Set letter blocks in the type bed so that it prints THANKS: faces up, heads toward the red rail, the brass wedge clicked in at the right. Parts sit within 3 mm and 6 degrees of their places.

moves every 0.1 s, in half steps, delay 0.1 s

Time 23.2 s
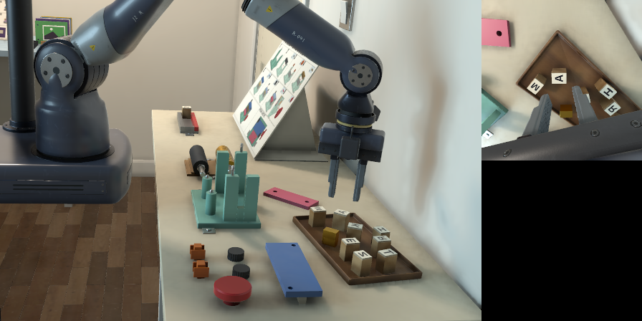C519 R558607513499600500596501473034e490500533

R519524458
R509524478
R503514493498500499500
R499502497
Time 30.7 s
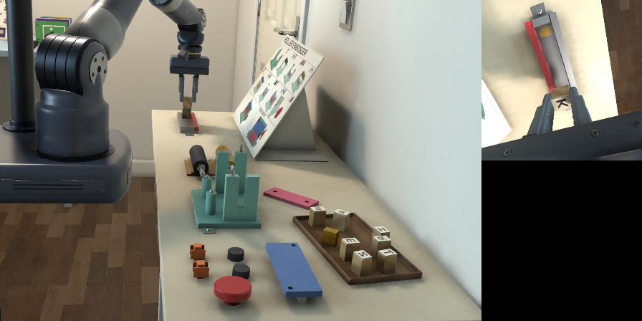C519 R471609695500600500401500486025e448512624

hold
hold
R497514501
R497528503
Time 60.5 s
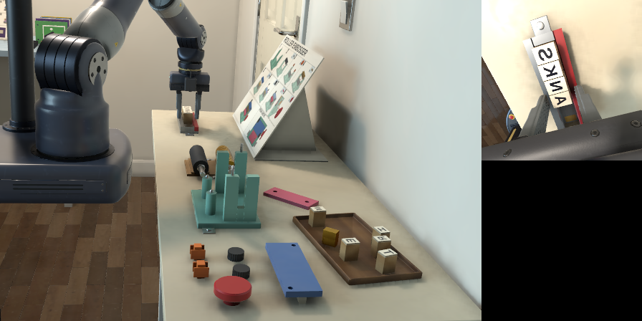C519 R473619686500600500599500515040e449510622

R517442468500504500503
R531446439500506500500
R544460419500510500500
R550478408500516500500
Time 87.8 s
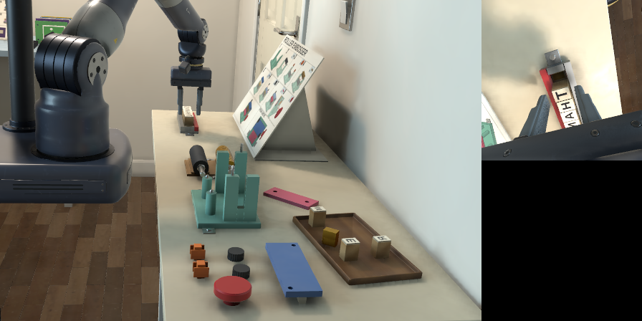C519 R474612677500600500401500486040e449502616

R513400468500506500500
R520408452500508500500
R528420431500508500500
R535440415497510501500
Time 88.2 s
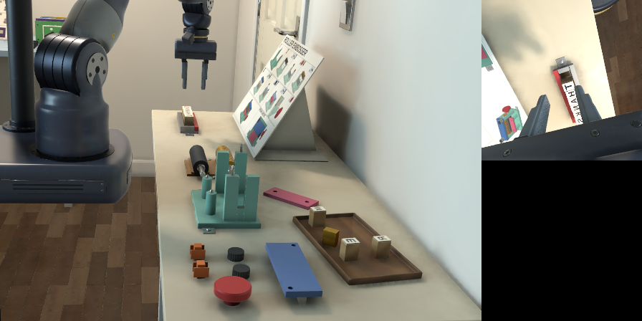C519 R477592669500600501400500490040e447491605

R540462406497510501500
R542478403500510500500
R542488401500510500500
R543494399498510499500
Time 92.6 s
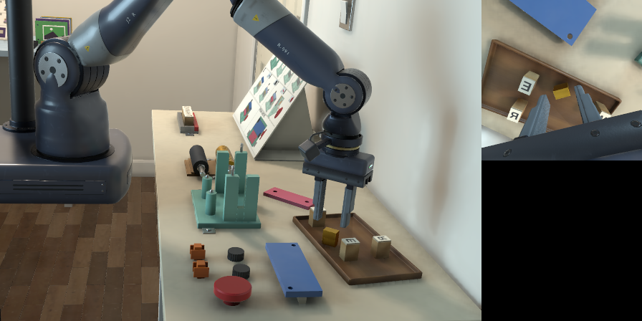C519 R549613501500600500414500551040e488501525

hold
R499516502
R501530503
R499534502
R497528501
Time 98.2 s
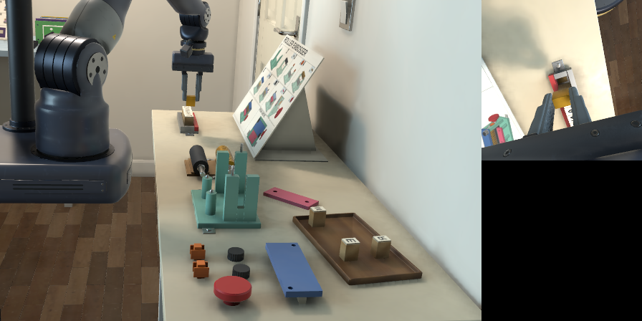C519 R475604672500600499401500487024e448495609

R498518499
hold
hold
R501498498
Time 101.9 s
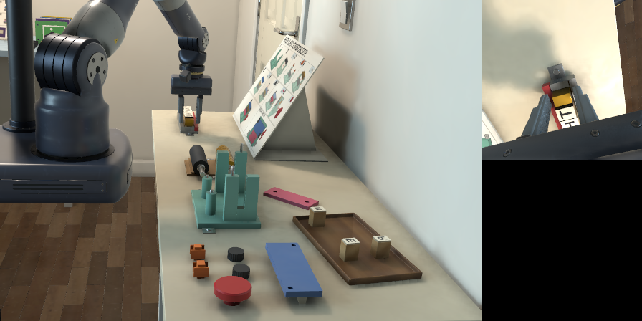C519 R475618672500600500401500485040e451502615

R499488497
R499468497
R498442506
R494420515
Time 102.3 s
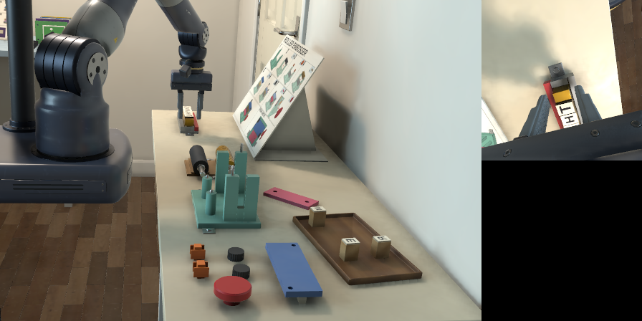C519 R474614672500600500401500485040e450501614

R487412532500500500540
R479418552
R477434562
R479450556
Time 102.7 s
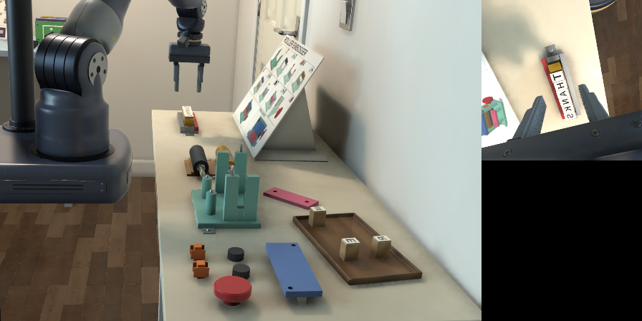C519 R471596681500600500401500485056e446496611

R482462544
R487474532
R492484519
hold
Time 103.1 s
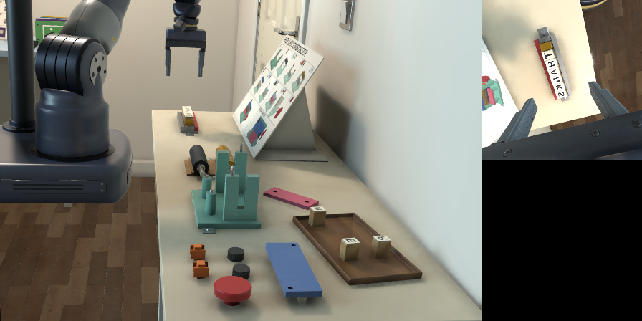C519 R468589690500600500401500485080e444500615

hold
hold
hold
hold
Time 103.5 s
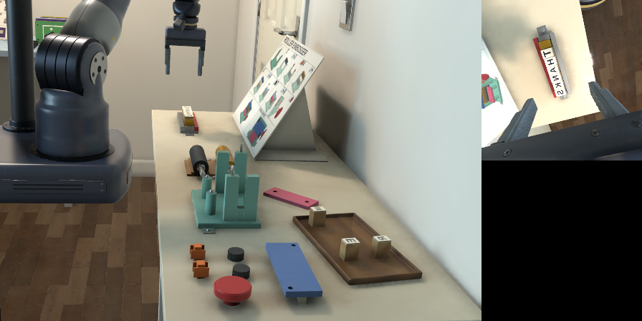C519 R468588691500600500401500485080e444500615

hold
hold
hold
hold
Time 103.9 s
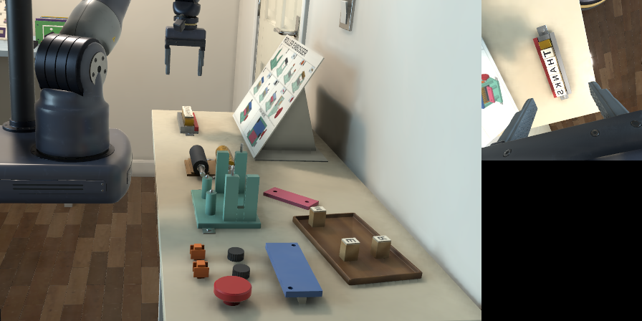C519 R468588691500600500401500485080e444500615

done
